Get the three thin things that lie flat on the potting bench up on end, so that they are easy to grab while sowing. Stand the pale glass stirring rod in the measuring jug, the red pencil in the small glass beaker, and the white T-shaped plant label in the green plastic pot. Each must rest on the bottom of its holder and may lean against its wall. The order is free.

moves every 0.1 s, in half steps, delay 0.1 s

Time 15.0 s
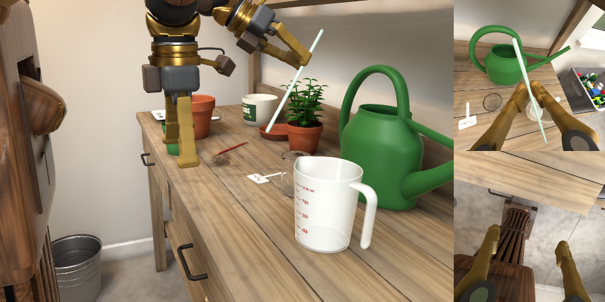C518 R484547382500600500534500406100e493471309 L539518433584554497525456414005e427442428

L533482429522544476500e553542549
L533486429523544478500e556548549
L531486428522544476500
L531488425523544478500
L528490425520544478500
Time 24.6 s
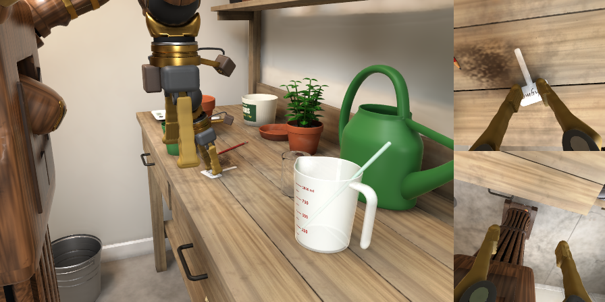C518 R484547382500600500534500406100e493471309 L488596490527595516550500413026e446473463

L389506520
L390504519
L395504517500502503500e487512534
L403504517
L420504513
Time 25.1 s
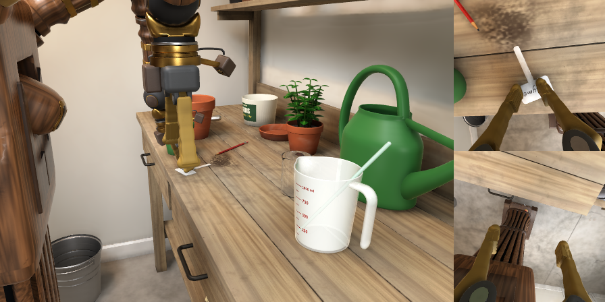C518 R484547382500600500534500406100e493471309 L469596495527595516549500413026e445471463

L440504510
L463504504
hold
L489504498500500500500
hold
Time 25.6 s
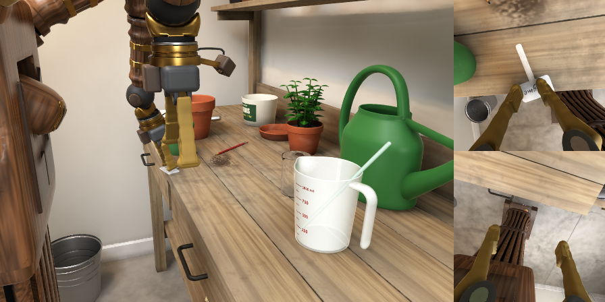C518 R484547382500600500534500406100e493471309 L458596498527595515549500413026e444471466

hold
L496504496
hold
L493504496
L490504493
L486504492
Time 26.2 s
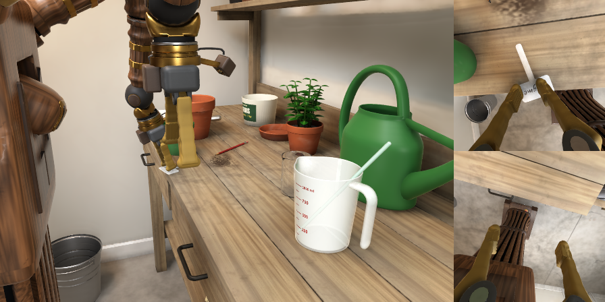C518 R484547382500600500534500406100e493471309 L458596498527595516549500413026e444471466

L484504491
hold
L491504495
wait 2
L497496497
L497488497499498499500
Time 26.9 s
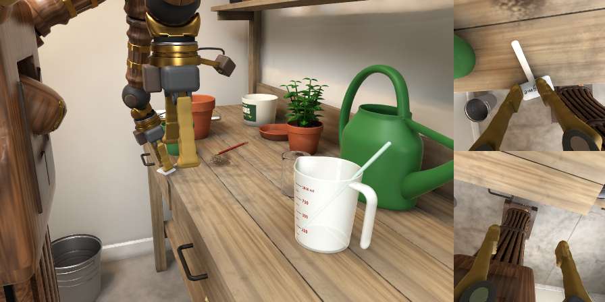C518 R484547382500600500534500406100e493471309 L456597497527595515549500413026e444472465

L496478496495494493500
L494470495491490489500
L490474493484484479500
L488482492478478474500
L486490492475476468500
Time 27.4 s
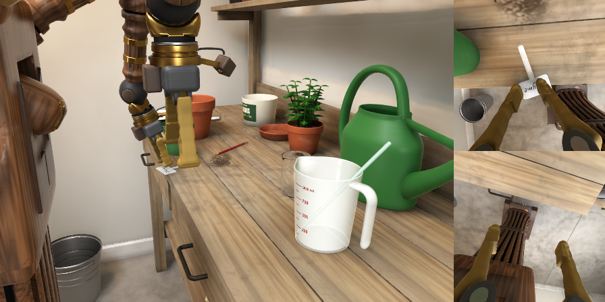C518 R484547382500600500534500406100e493471309 L455593497531594513553495415026e440468468

L484494491473474467500
L484496491472474466500e422522591
L484498491472472466500e419530588
L484500491472472466500
L484502491472472466500
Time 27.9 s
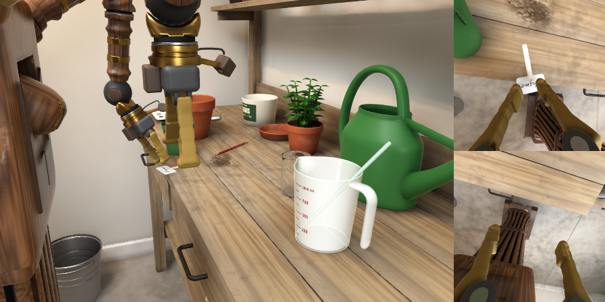C518 R484547382500600500534500406100e493471309 L453591496549587504562468429026e425468485

L484502491472474466500
L484502494472474466500
L484502494472472466500
L484502494473472464500
L484502494473472464500
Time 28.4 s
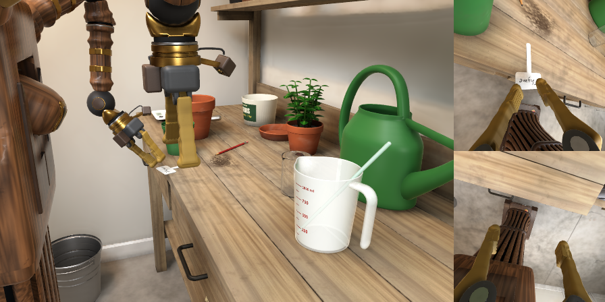C518 R484547382500600500534500406100e493471309 L451592495567574498564442450026e408475499

L483504495472472466500
L483504495472474466500e427574538
L483506495472474466500
L484506496472474466500
L483510498472472466500
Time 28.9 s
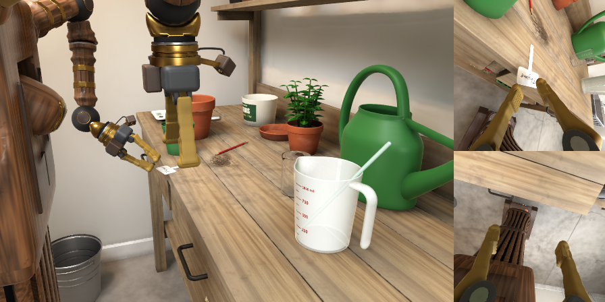C518 R484547382500600500534500406100e493471309 L448593494582557500555420474026e393488508

L486514498473474467500
L486518498475474468500
L489518500481480474500
L489516503487484482500
hold
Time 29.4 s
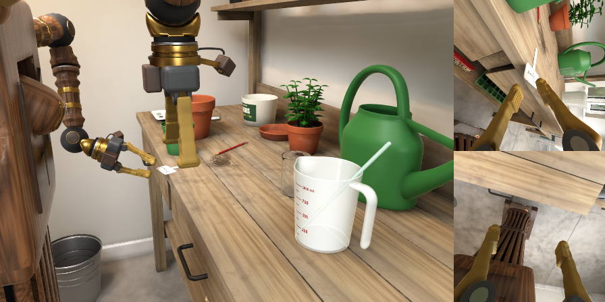C518 R484547382500600500534500406100e493471309 L446597493592539506539408499026e377505511

L494504503497496494500
hold
hold
hold
L494496500
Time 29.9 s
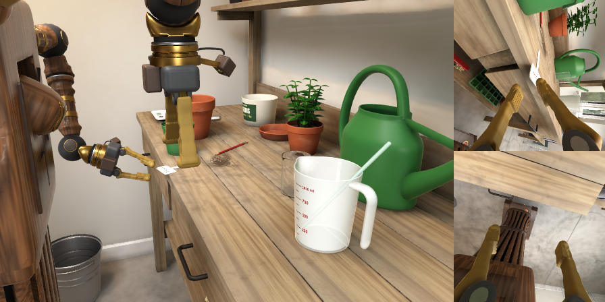C518 R484547382500600500534500406100e493471309 L446598493594534509534406503026e373510511

L496496502
L503496503
L513496504e526502502
L529496507
L539496511
L539494511
L532496510
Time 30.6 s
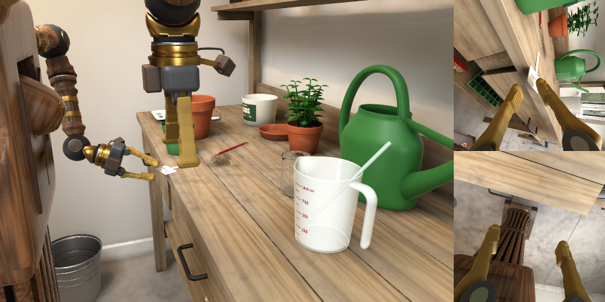C518 R483547382500600500534500406100e493471309 L450598494594534509534406503026e374511511

L519496506
hold
hold
hold
hold
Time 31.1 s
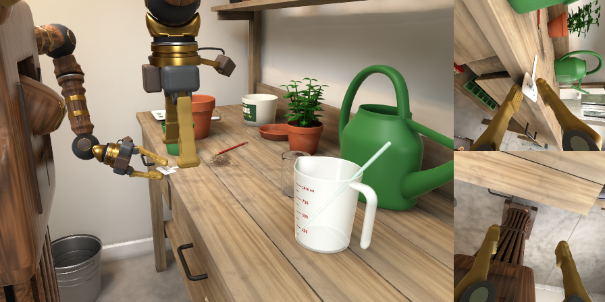C518 R484547382500600500534500406100e493471309 L455598495594534508534406503026e378510512

hold
hold
L496496502
hold
hold
hold
L496496502500502500474
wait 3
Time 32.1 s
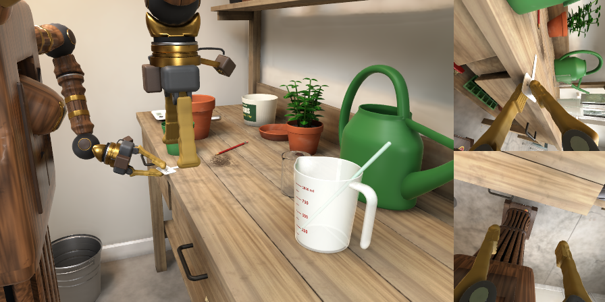C518 R484547382500600500534500406100e493471309 L455598495594534508534406503002e378510512

hold
hold
L494490500
L494480500
L493460502
L493440502e494450497
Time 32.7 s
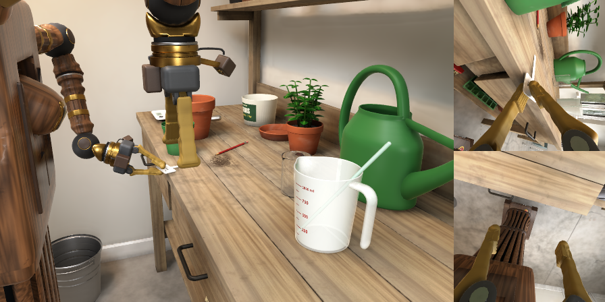C518 R484547382500600500534500406100e493471309 L455597495594534508534406503001e377510512

L497416503500502503500e531408496
L499394507499504507500
L501376514501510514500
L498366523501514520500
L496368534501518525500
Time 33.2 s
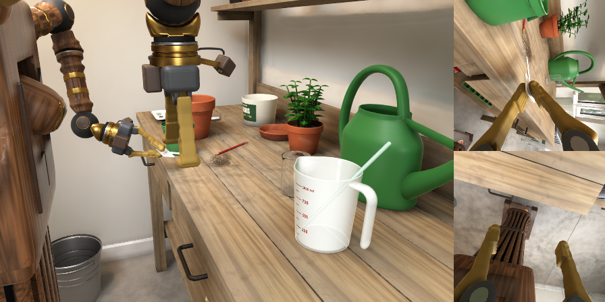C518 R484547382500600500534500406100e493471309 L455582496592538505538407503001e381490510

L495376541500522533500
L496394548499526537500
L495410553500528541500
L494428554499528543500
L492438556499528545500
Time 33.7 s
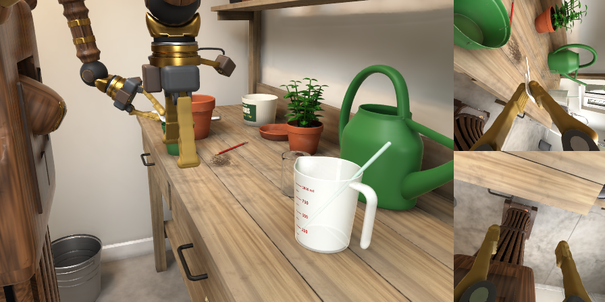C518 R484547382500600500534500406100e493471309 L455560504583556492556417496001e390456492

L494450554499530545500
L494458551498530547500
L493466548496530545500
L492470550496530545500
L492474550498530544500
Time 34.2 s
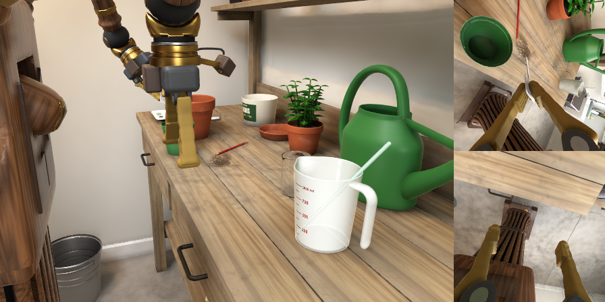C518 R484547382500600500534500406100e493471309 L455550515559577477576437483001e407449478

L494478551498530544500
L494484551499530543500
L492490553499528543500
L494498551499528543500
L493504548499526540500
